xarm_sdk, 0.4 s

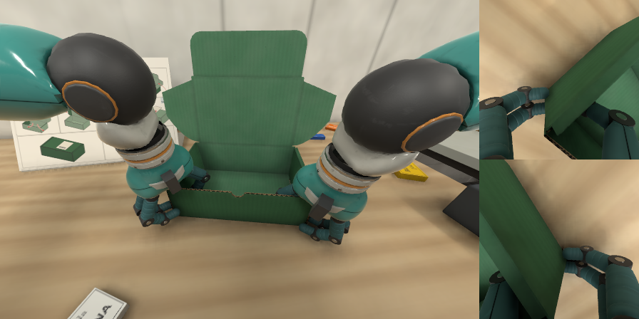R 386 -115 5, 24 5 -97, -56 -81 -18, 3, tips 0 -10 127, 12 13 128, -12 8 132. L 414 112 22, 26 -1 -96, 63 -75 18, 17, tips 0 14 123, 12 -21 130, -12 -19 130. Base. Head 0 33. Camera 196 0 269, 84 0 -54, 0 -100 0
right.set_servo_cartesian([386.3, -115.4, 5.0, -169.3, -9.6, -36.5])
right.set_gripper_position(18)
right.move_thumb(0.0, -9.6, 126.9)
right.move_index(11.5, 12.5, 128.1)
right.move_middle(-11.5, 8.0, 132.2)
left.set_servo_cartesian([413.9, 111.6, 22.0, 169.2, -11.0, 42.2])
left.set_gripper_position(116)
left.move_thumb(0.0, 14.0, 123.2)
left.move_index(11.5, -21.3, 130.1)
left.move_middle(-11.5, -19.3, 130.0)
base.move(0.0, 0.0, 0.0)
head.move(0.0, 33.0)

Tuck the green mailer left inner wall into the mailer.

right.set_servo_cartesian([386.0, -115.8, 17.4, -169.0, -10.0, -36.6])
right.set_gripper_position(76)
right.move_thumb(0.0, -14.6, 126.9)
right.move_index(11.5, 16.7, 128.4)
right.move_middle(-11.5, 13.3, 132.4)
left.set_servo_cartesian([414.9, 108.9, 17.9, 169.1, -10.8, 33.6])
left.set_gripper_position(14)
left.move_thumb(0.0, 10.8, 123.5)
left.move_index(11.5, -13.8, 129.7)
left.move_middle(-11.5, -16.2, 130.6)
